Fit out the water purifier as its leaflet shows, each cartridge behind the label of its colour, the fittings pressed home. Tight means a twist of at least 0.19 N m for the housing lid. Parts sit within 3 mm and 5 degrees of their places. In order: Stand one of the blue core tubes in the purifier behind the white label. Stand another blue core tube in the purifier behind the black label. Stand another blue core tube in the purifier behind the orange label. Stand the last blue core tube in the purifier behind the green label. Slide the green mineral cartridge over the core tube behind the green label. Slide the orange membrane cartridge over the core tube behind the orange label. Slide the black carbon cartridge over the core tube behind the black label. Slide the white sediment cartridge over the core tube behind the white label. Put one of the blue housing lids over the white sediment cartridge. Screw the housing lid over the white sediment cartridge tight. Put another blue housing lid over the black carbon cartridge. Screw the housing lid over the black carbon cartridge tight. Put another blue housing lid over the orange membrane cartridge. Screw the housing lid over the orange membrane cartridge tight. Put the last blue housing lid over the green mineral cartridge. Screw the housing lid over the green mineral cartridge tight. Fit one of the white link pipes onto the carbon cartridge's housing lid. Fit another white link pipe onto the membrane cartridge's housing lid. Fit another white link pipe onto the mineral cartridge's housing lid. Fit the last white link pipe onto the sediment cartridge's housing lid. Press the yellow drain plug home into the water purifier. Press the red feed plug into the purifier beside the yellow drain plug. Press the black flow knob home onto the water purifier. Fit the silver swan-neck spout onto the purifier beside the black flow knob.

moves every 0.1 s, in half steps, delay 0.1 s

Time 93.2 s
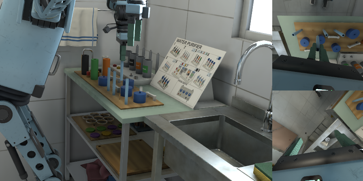C517 R501553561500600500519500598110e454502500 L489588674501600500472500596012e454492734

L502468625501450502500e428528607
L503474626500446500500e426536595
L503476626502444499500e424534583
L501478627501440502500e426538571
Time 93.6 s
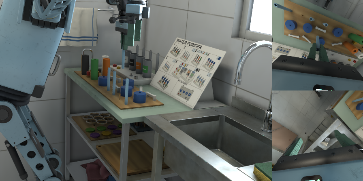C517 R501553561500600500519500598110e454502500 L490581701500600500438501579012e438499756

L503478626500438500500e428538560
L503480626502438499500e433538550
L501478625503438501500e440532539
L502476625501438502500e446520528
